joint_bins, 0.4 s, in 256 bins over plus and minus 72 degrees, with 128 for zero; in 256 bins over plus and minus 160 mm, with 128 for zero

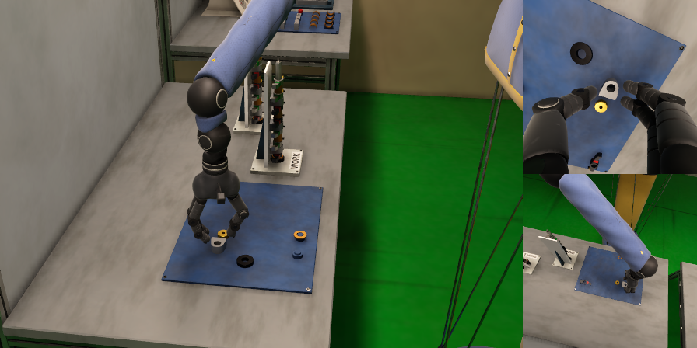R joints 75 16 -110 75 -63 -9 140, 792 -32 62, 0 0 -100, 99 17 0, 42, tips 0 -33 177, 15 31 178, -15 30 179. Torso joints 900. Base. Camera 667 1321 1022, 1 -86 -51, -100 -1 0

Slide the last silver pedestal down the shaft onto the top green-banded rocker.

128 128 128 128 128 128 128 69 128 128 128 128 128 128 128 128 128 128 128 128 128
